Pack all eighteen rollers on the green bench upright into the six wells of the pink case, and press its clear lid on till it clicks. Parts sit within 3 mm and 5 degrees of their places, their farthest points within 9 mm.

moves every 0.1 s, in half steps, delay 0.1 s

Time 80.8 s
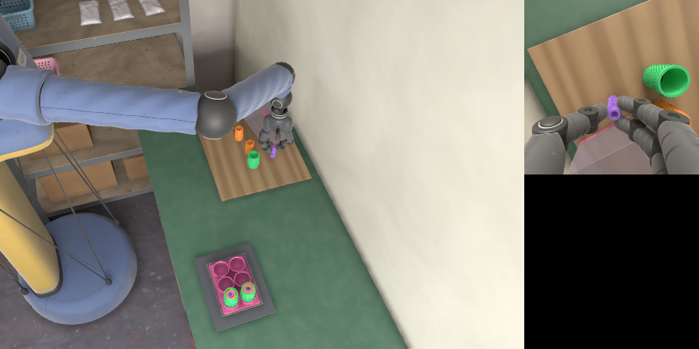C553 R533854550500600500400500506009t500484677i515516678m485514679e482722466

Rt500514493i500490495m500490495
Rt500519491i500485494m500486494
R497494498t500517492
R496482491
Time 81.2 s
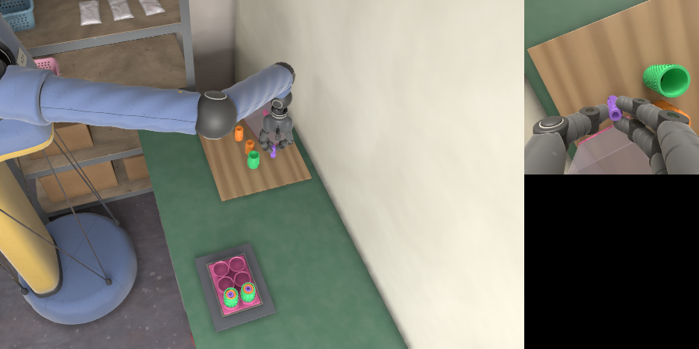C553 R533854550500600500400500506005t500487675i515514677m485513677e482721465

R493468477m500486494
R485466447498502499500
R481472416500506500500
R479480399500510500500
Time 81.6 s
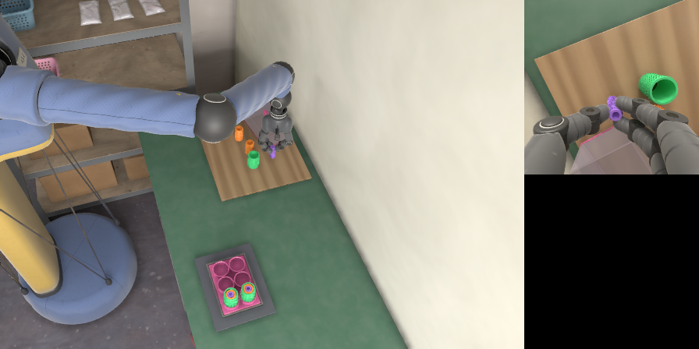C553 R531848541500600500400500508004t500487675i515514677m485513677e481717452

R478488393500510500500e482488403
R476492392499508502500
R478492393499508502500
R479490396500510500500
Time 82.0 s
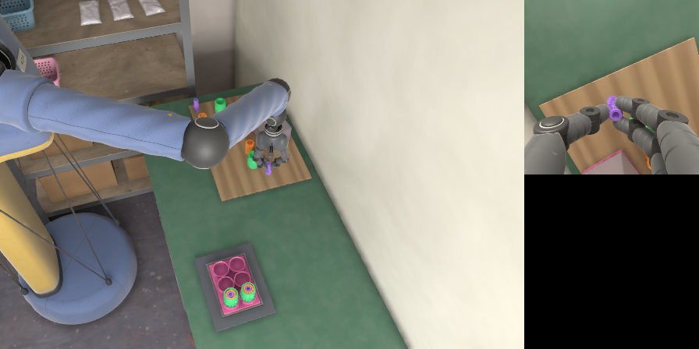C553 R527846517501600500401501514004t500487675i515514677m485513677e476715429

R477490395500510500500
R476490392499508502500
R476492392499508502500e464494416
R475492394499508502500e462490419
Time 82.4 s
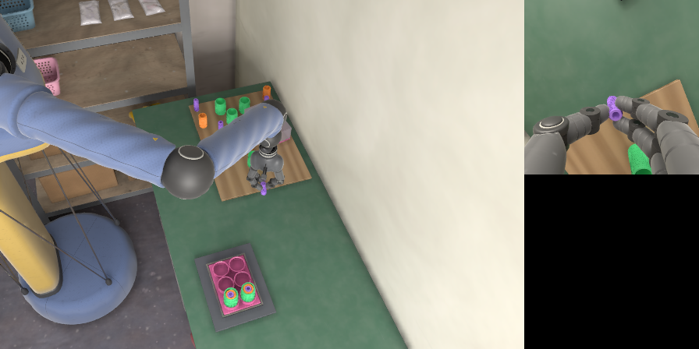C553 R522845494501600500402501521004t500487675i515514677m485513677e468713408

R477490395499508502500
R480490394500508500500
R478492393500508500500
R476490392498510499500
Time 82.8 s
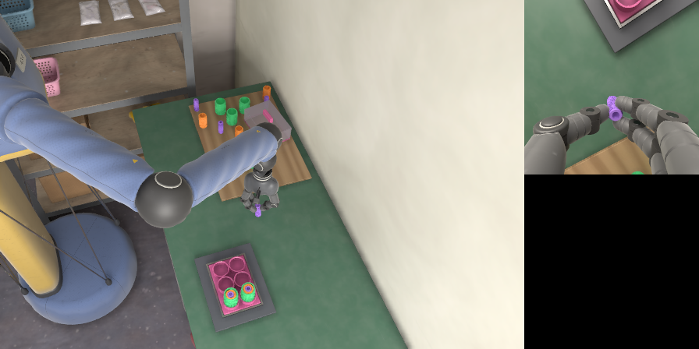C553 R518844470500600501404500527004t500487675i515514677m485513677e456713388

R475490394497508501500
R477490395499508502500e447496433
R479490396500510500500
R477490395500510500500
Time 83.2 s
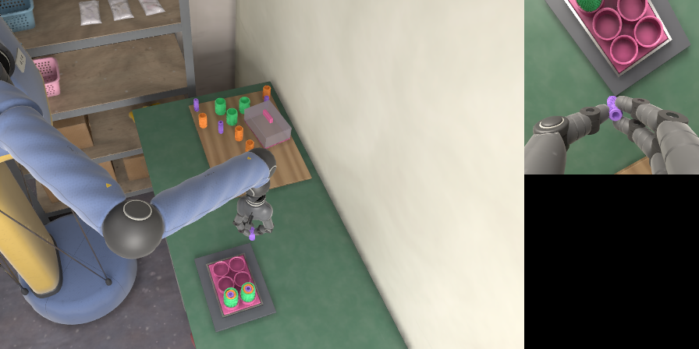C553 R513842446500600500406500534004t500487675i515514677m485513677e443712372

R478492398499510502500
R480496409497508501500
R482502421498506499500
R487512443
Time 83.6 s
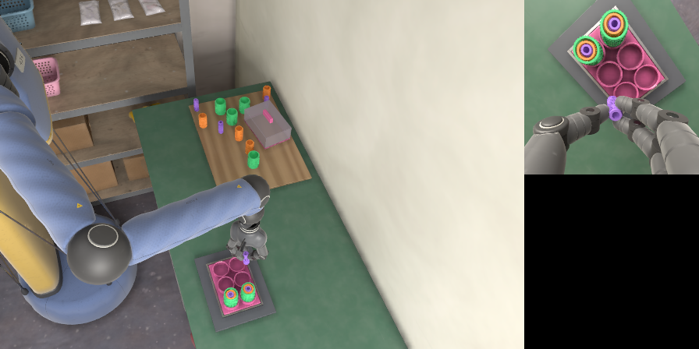C553 R509842424500600500408500540004t500487675i515514677m485513677e430714360

R491518464
R494512482t500515493i500486494
hold
hold
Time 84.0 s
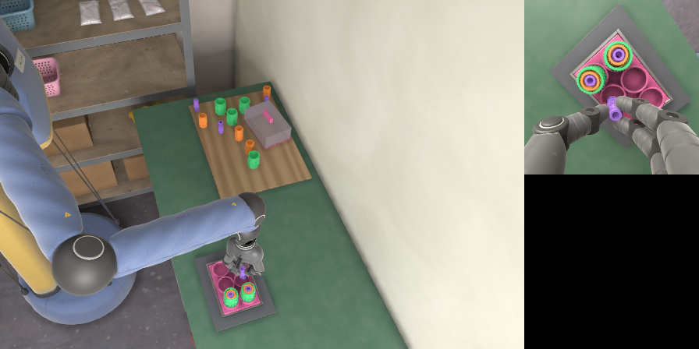C553 R508845417500600500409500541004t500487675i515514677m485513677e428715358

hold
R500508500503500507500
R503520499504500512500
R503526502504500509500
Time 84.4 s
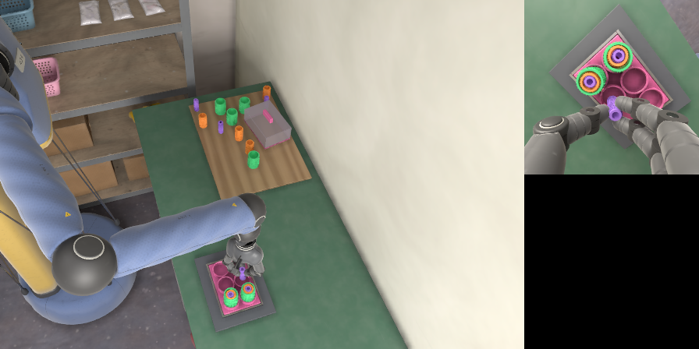C553 R508847417497600501409497541004t500487675i515514677m485513677e430715361

R501524503e517500515
R495516501
R496504500
R496500500
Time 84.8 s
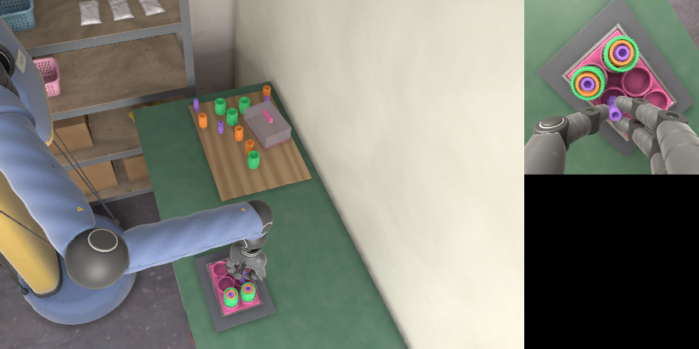C553 R508852417494600502409493541004t500487675i515514677m485513677e432715362

hold
hold
R497498501500498500500t500508497i500493497m500493497
R497498501500496500500t500499500i500500501m500499500
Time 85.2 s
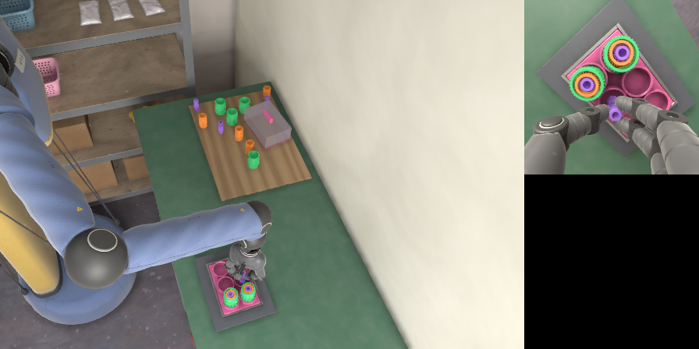C553 R508852417494600503409494541004t500487675i515514677m485513677e432715362

R497496501500500500500t500499500i500501500m500501500
R497498501t500498500i500502500m500502500
R497502501500502500500
R497502501
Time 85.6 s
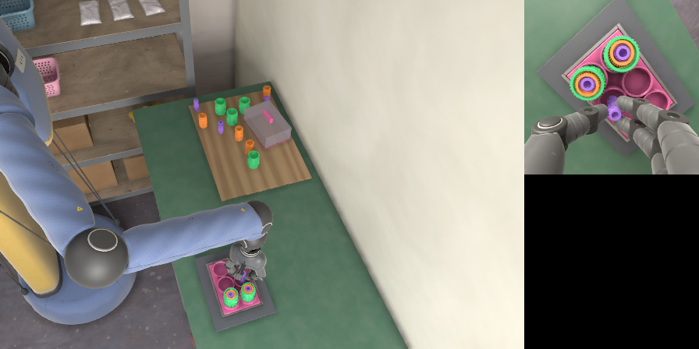C553 R508852417494600503409493540009t500484676i515516678m485515678e433715363

R497500501
hold
Rt500501499
hold
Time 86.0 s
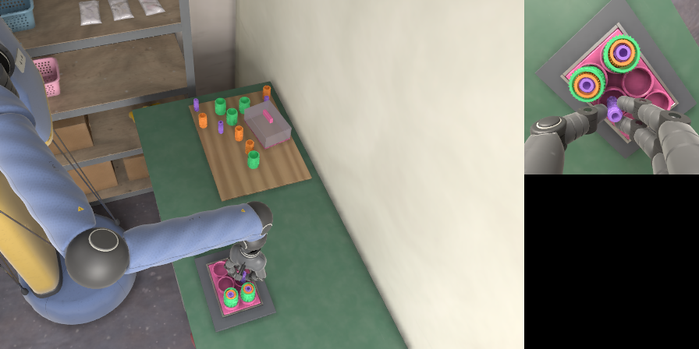C553 R508853417494600503409493541010t500483676i515517678m485515678e433715363

Rt500497500i500503500m500505500
R497496501498498499500t500485501i500514500m500516500
R496494502498496499500t500484501i500517500m500518500
R496478502499498497500t500489500i500510500m500510500
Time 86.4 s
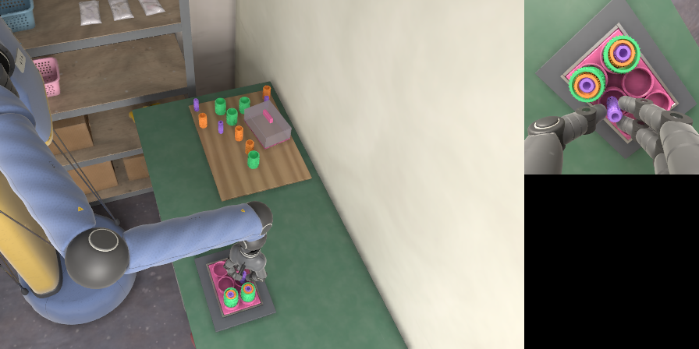C553 R508853417494600502408494540027t500475676i515524678m485525678e433715363

R497458505497500493500t500496500i500503500
R496444519498500492500
R497440540498500492500
R497456571
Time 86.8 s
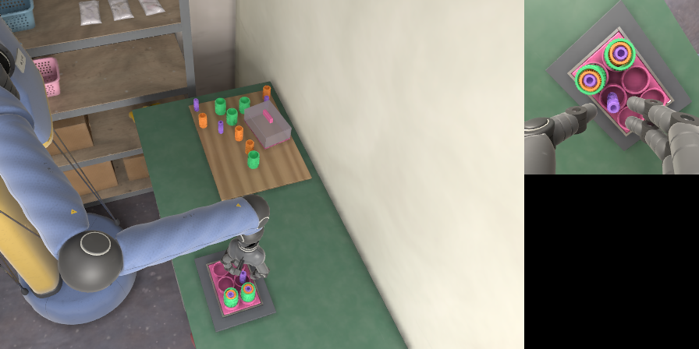C553 R508844419499600501408499539041t500468676i515531678m485531678e429714360

R499478598
R501494610e561492553
R498498611e561492558
R497496610500502500500e559496561
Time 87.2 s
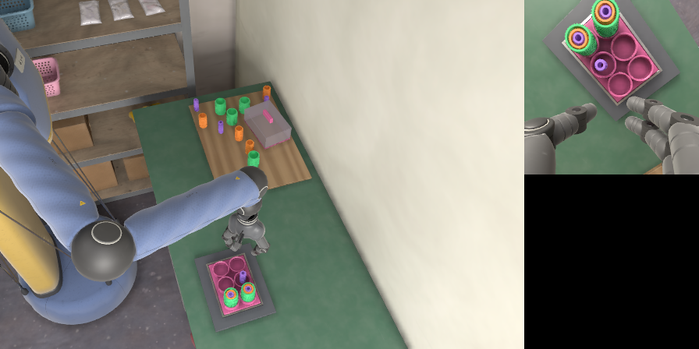C553 R509840440500600500408500539041t500468676i515531678m485531678e441712370

R496496607e557500560
R498496608e557502565
R497498610e556502569
R497498610e554504572
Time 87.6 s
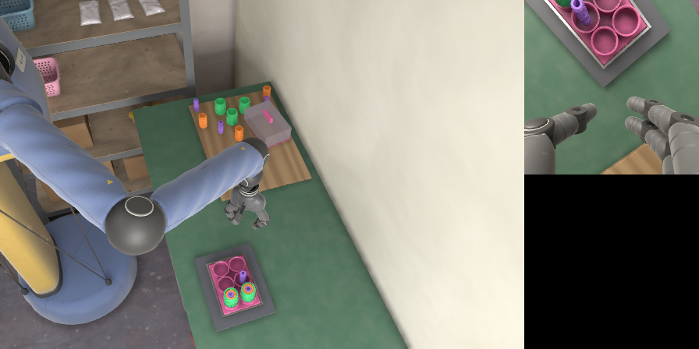C553 R509840464500600500408500540041t500468676i515531678m485531678e454711385

R498496611e552504576
R499496609e550506577
R498496608e548504580
R498498608
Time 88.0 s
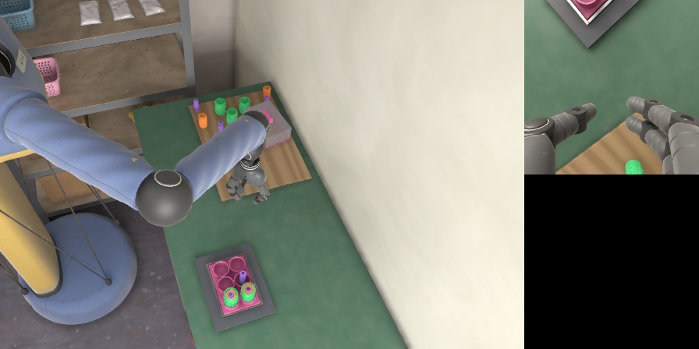C553 R509840489500600500408500540041t500468676i515531678m485531678e465711403

R498498608
R497498610500502500500
R498496608e537508590
R498498611e533504597
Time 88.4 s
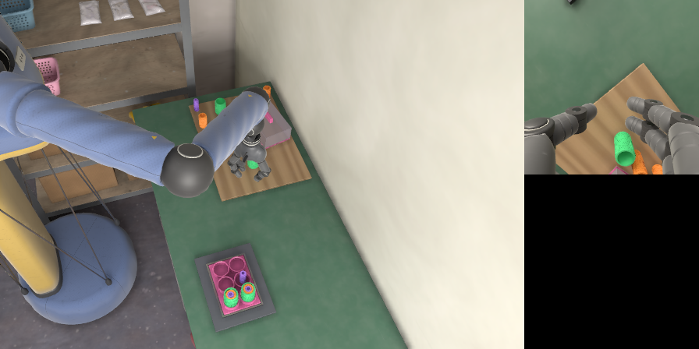C553 R509840513500600499409500541041t500468676i515531678m485531678e474713423

R499496609
R498496608
R495502605
R499502595
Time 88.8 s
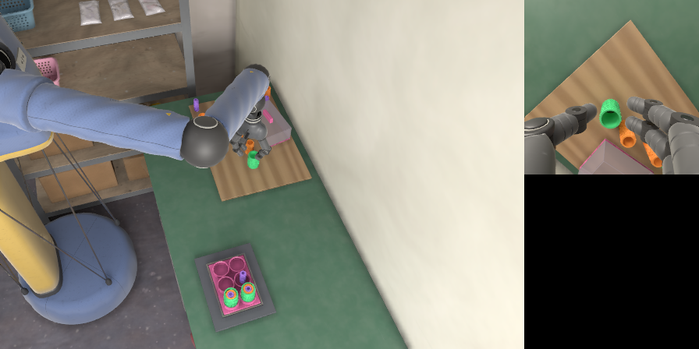C553 R509841537500600499409500541041t500468676i515531678m485531678e480715445

R497506578e511510574
R496514556
R497520536
R497514517
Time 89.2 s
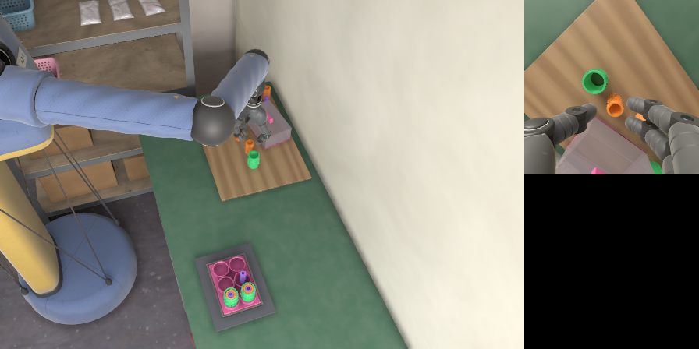C553 R509844552500600499409500541041t500468676i515531678m485531678e481717457

R499502506
hold
hold
R496510502t500502500i500498500m500497500
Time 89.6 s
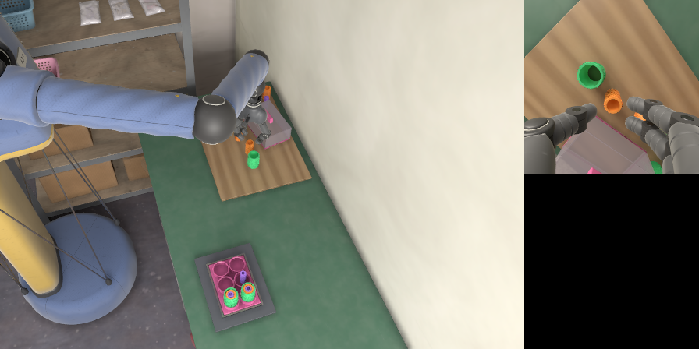C553 R509845553500600500409500541041t500468676i515531678m485531678e481718458

R496526502t500503500m500498500
R497534501t500502500m500498500
R497532501t500504499i500497499m500497499
R497522501t500499500i500501500m500501500
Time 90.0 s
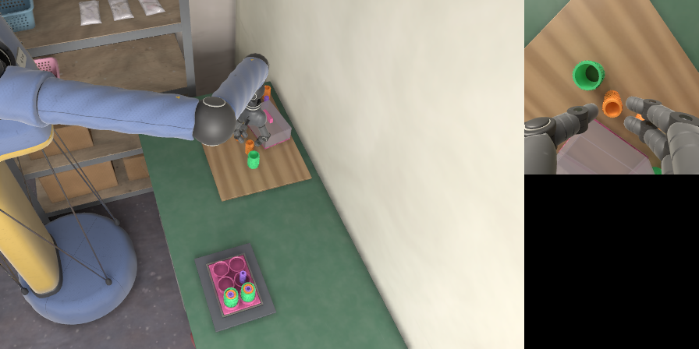C553 R509851554500600500409500541036t500470676i515529678m485529678e481722460

R497510501t500503500i500497500m500498500
R497502501t500499501i500500501m500500501
hold
hold
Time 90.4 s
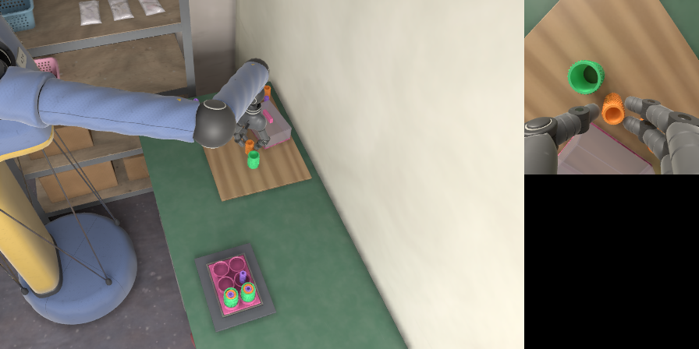C553 R509854554500600500409500541035t500471677i515528678m485528678e481723460

Rt500499500
Rt500504500i500496500m500496500
Rt500505500i500495500m500495500
Rt500505500i500495500m500495500
Rt500505500i500495500m500495500
Rt500505500i500495500m500495500
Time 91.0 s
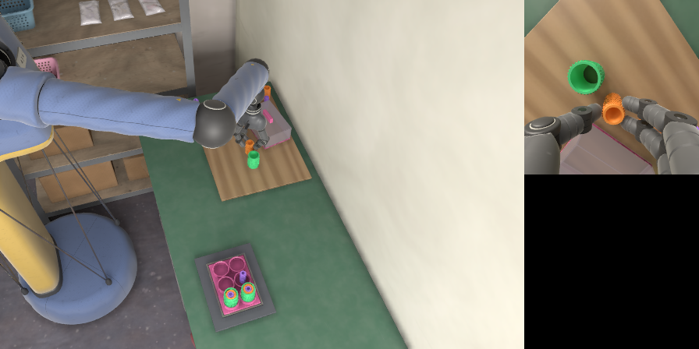C553 R509854554500600500409500541025t500476677i515523678m485523678e481723460

Rt500500499i500498500m500499500
Rt500508497i500494498m500494498
Rt500517493i500488495m500488495
R497494501t500523490i500483493m500483493
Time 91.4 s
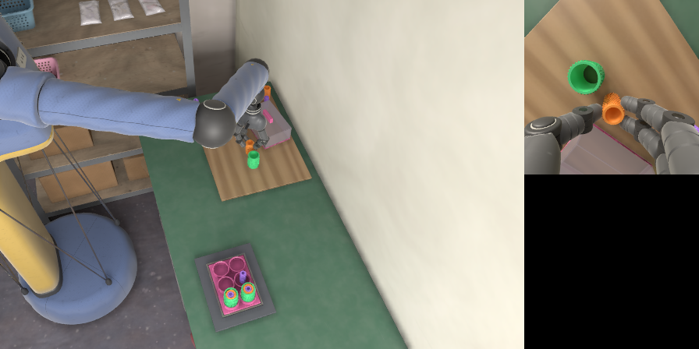C553 R509854554500600500409500541021t500478676i515521678m485521678e481723460

R496478502t500521491
R496458502i500483494
R497440501e499464490
R498428496
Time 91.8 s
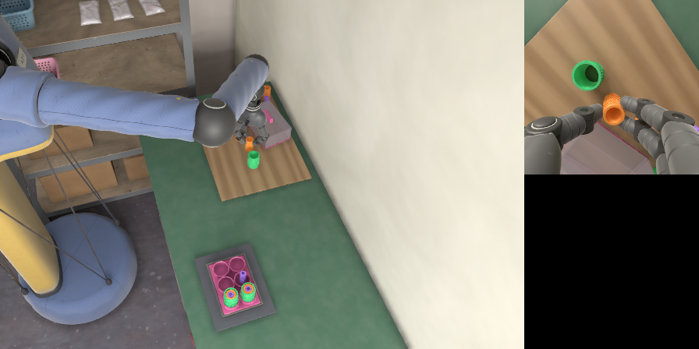C553 R509846554500600500409500541020t500479676i515521678m485521677e481718458

R498426485
R497436466500500500500
R496456432
R497476405
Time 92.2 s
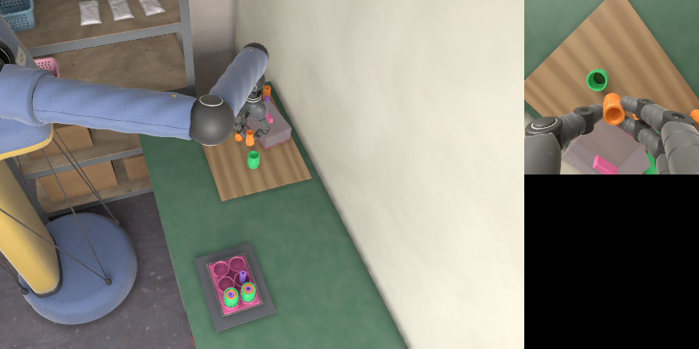C553 R509833545501600500409501541020t500479676i515521678m485521677e480711447

R495488392
R495494392e477490407
R496496395
R495492396
